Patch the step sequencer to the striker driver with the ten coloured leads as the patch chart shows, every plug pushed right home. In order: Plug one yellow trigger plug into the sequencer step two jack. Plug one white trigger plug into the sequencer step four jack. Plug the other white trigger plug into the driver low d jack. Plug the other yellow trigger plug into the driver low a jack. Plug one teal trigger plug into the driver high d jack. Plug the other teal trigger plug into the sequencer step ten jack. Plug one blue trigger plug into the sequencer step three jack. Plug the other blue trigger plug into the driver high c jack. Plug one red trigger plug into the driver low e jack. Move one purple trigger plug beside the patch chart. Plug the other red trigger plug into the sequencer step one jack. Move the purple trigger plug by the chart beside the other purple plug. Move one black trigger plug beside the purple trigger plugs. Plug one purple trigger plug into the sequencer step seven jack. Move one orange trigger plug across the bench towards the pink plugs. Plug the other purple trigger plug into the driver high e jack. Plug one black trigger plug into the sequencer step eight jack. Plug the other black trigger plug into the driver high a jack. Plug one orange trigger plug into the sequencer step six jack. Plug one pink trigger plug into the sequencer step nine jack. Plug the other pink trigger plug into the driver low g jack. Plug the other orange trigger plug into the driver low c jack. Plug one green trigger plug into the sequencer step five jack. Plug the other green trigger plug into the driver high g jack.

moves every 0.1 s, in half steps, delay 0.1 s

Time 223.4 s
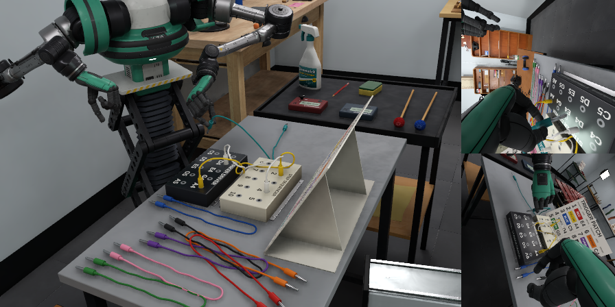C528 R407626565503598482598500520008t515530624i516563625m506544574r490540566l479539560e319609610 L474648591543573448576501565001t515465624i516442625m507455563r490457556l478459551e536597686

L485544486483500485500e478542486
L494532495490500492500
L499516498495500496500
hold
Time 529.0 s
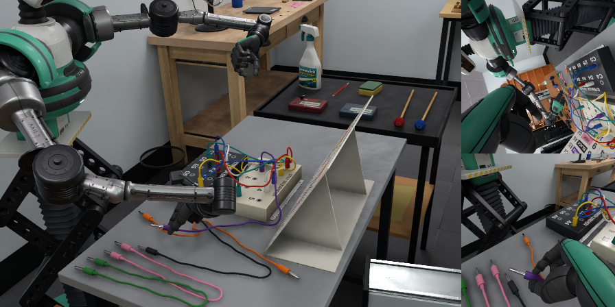C528 R454667492443582501499498600001t515536625i516559627m506545563r490543556l478542551e404613461 L507619618524543413596501527008t515470624i515437625m506457574r490460566l478461559e440580655

R495438475503508462500
R497438478503508462500
R499438488504508463500
R511440517502508464500
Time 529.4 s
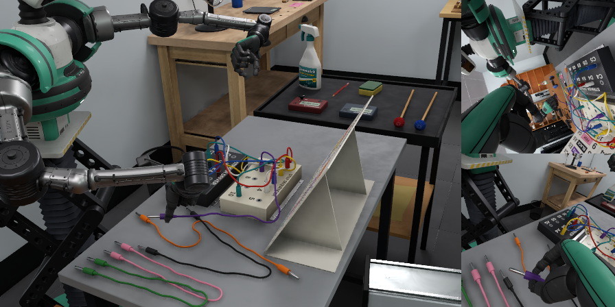C528 R454656488465594504503497600001t515536625i516559627m506545563r490543556l478542551e394606452 L507619618524543413596501527008t515470624i515437625m506457574r490460566l478461559e440580655

R523440545502508467500
R535440568501508470500
R540440579501506470500
R540440584500506468500
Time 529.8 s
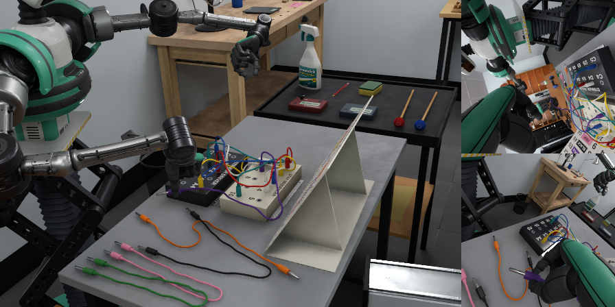C528 R460644498488599505508496600001t515536625i516559627m506545563r490543556l478542551e388600448 L507619618524543413596501527008t515470624i515437625m506457574r490460566l478461559e440580655

R539440582500508468500
R539444585500508468500
R539448589500506468500
R537456593500506468500
